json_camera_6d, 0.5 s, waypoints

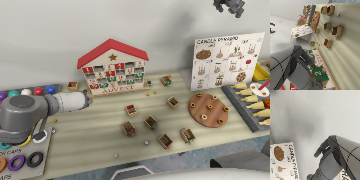R 357 -297 499, 64 21 74, -46 -67 59, 34, tips 13 16 134, 16 86 135, 7 47 80, -11 43 71. L -226 49 568, -15 -3 99, -97 18 -14, 26, tips 14 -20 134, 16 -76 136, 7 -49 68, -12 -47 60. Base. Camera 659, 0 -60 -80
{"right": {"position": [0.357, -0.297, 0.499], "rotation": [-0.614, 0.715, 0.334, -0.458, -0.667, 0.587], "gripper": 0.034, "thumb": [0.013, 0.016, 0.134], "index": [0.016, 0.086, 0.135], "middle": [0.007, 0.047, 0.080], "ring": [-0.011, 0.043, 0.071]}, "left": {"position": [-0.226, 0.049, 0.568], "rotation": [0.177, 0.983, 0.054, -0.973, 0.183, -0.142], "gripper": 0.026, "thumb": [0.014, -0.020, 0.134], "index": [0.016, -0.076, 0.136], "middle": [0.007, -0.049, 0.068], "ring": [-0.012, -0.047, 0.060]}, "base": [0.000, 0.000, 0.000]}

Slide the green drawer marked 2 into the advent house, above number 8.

{"right": {"position": [0.358, -0.297, 0.499], "rotation": [-0.614, 0.715, 0.333, -0.459, -0.668, 0.586], "gripper": 0.034, "thumb": [0.013, 0.016, 0.134], "index": [0.016, 0.085, 0.135], "middle": [0.007, 0.047, 0.080], "ring": [-0.011, 0.044, 0.071]}, "left": {"position": [-0.152, -0.061, 0.575], "rotation": [0.295, 0.955, -0.010, -0.932, 0.286, -0.225], "gripper": 0.010, "thumb": [0.016, -0.036, 0.131], "index": [0.018, -0.062, 0.132], "middle": [0.007, -0.048, 0.068], "ring": [-0.011, -0.046, 0.061]}, "base": [0.000, 0.000, 0.000]}
